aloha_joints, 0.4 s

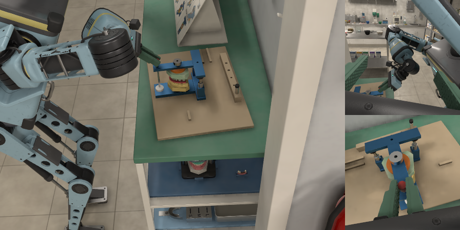R joints 138 24 -108 140 51 -93 -61, 438 -88 144, 76 -2 -65, -1 -100 2, 12. L joints 87 38 -1 111 -47 82 -26, 372 193 448, -14 -99 -7, -97 15 -18, 110. Torso joints 408. Camera 514 -1193 990, -3 71 -70, 100 -3 -6
[1.511, 0.656, -0.022, 1.941, -0.829, 1.435, -0.449, 1.00, 2.400, 0.426, -1.891, 2.451, 0.895, -1.624, -1.067, 0.11, 0.408]

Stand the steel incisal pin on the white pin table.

[1.511, 0.656, -0.023, 1.940, -0.829, 1.435, -0.449, 1.00, 2.395, 0.424, -1.896, 2.451, 0.887, -1.625, -1.063, 0.25, 0.408]
